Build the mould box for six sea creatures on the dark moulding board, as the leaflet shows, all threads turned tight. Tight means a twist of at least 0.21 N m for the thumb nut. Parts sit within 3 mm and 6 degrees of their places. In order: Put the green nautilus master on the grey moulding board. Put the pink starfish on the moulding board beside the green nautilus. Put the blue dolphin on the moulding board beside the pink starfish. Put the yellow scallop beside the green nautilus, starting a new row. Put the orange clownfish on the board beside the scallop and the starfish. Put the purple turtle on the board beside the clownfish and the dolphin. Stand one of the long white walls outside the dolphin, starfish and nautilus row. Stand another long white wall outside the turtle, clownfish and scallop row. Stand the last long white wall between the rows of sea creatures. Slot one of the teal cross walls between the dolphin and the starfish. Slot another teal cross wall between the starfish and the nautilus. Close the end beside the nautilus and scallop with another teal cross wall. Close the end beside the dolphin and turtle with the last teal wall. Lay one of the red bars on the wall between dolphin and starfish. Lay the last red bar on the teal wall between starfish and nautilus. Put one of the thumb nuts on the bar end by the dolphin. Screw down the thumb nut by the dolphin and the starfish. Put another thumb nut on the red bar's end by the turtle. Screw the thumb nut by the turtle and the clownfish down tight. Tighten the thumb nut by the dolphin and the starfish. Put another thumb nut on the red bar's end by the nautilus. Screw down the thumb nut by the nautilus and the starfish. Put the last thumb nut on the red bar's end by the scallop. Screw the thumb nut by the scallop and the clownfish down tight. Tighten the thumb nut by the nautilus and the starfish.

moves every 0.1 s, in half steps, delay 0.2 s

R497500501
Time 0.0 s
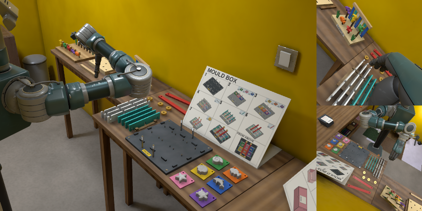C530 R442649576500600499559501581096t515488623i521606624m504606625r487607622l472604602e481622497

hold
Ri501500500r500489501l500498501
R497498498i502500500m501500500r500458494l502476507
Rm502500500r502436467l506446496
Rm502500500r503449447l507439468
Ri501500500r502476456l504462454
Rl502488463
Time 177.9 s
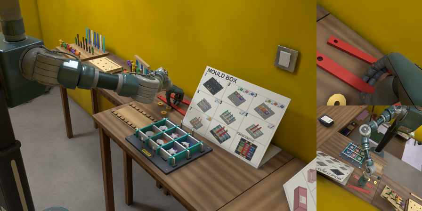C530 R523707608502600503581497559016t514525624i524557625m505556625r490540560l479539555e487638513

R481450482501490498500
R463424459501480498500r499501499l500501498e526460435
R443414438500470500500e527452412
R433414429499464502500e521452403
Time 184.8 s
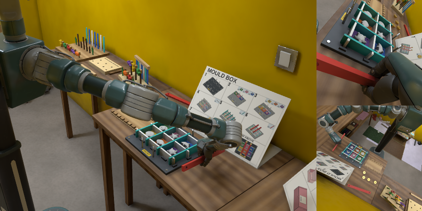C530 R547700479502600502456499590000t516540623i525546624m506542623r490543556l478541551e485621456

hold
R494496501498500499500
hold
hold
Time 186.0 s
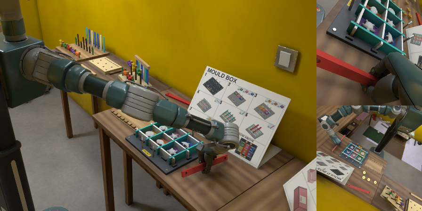C530 R548706478507599489457513590000t515540623i523547624m505542623r490543556l478541551e485621456

hold
Rm500495497
hold
Ri494485492
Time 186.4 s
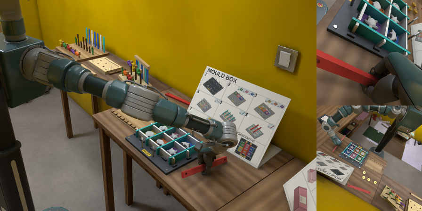C530 R548708478509599485458517589000t515540623i524546624m505542623r490543556l478541551e485621456

hold
Rm499496498
Ri494485492
R494496501
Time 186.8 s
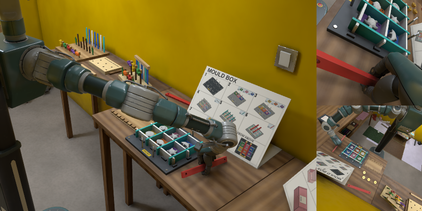C530 R548707478509599485458517589000t516540623i524546624m506542623r490543556l478541551e485621456

hold
Ri494484492
hold
hold
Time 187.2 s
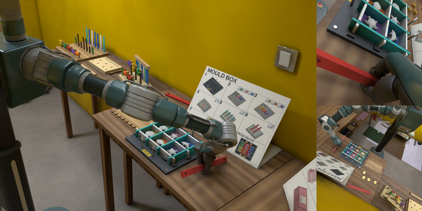C530 R548707478509599485458517589000t516540623i524546624m506543624r490543556l478541551e485620455

Rt502515495i496489495m499495497
Rt501505498i499496498m500498499
R496496499t500500499i500501500m500501500
Rt500499499m500502500
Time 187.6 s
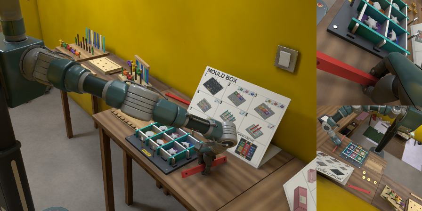C530 R548707478509599485458517589000t516539624i524546624m506542623r490543556l478541551e485620455

Rt500499500i500502501m500503501
Rt500499500i500504501m500504501
Rt499495500i501508500m501509501r500499501l500499501
Rt499489501i500517500m501519503r500499502l501498503
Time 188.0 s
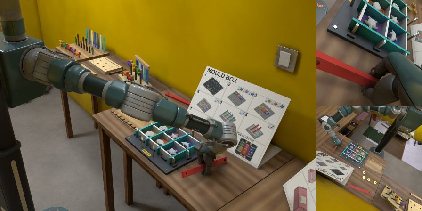C530 R548707478509599485458517589000t516537623i524548625m506543623r490543556l478541551e485620455

Rt499483501i501525497m501520502r500498506l500498505
Rt499480501i499530497m500523500r500499504
Rt500480500i498532495m499526498r500497504l500500502
Rt500487500i498519500m498529497r500498503l500501503
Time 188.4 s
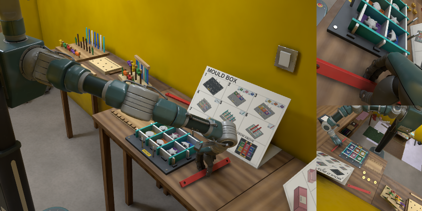C530 R548707478509599485458517589025t515524624i524567624m507562625r490541560l478539554e485620455

Rt500495500i499509501m498525498r500499503
Rt500501500i500501503m499517499r500500502
Rt500503500r500500502l501500502
R496504502498500499500i501500502m500502501r500500502
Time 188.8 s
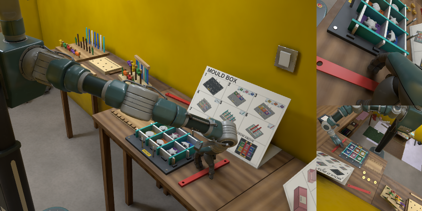C530 R548706478509599486458517589066t515508625i522588623m505592622r490539564l478540558e485620455

R497504501i501500502m501497502
R496504499i501499502m501494503r500501501l500499501
R497504498m501492503
R497504498i501499501m501491502
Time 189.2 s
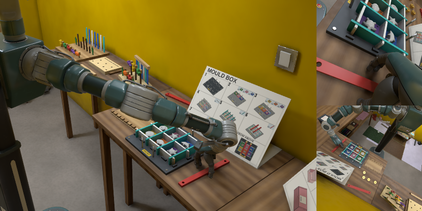C530 R548706478509599486458516589064t515511624i523586625m505595623r490539566l479540559e485620455

Ri501499501m500490502
R497502498m500490501
Ri501498500m500493501
R495502497m500498500
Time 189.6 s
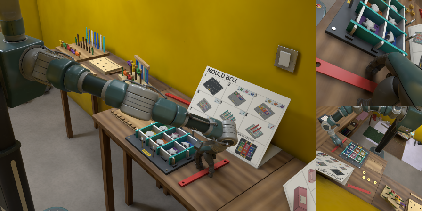C530 R548706478509599486458516589059t515511624i524585626m506585626r490540566l478539560e485620455

Ri501497500
R495500497i500497500m500502499
hold
R497498498
